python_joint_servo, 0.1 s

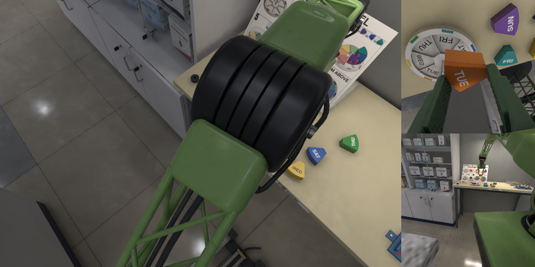R joints 3 54 63 5 84 17, 990 -22 939, -35 10 -93, -35 -94 3, 47. Torso joints 580. Base. Camera 469 -68 1596, 36 26 -90, 53 -84 -3
arm.servo_j([0.046, 0.938, 1.103, 0.088, 1.464, 0.293])
arm.gripper.move(0.047)
torso.move(0.580)
base.move(0.000, 0.000, 0.000)

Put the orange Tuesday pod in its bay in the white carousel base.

arm.servo_j([-0.035, 0.905, 1.169, 0.023, 1.456, 0.102])
arm.gripper.move(0.041)
